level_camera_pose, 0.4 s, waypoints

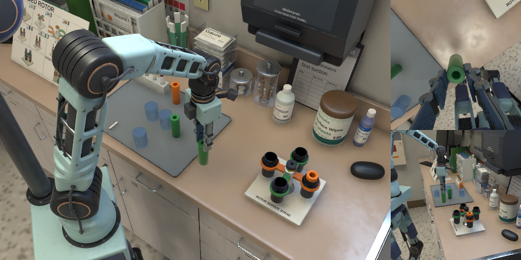R -2 898 749, -1 100 0, 50 0 -87, 31. Base. Camera 1077, -2 75 66, 100 3 0
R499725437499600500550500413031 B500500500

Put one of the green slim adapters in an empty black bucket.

R531712420499600500550500413024
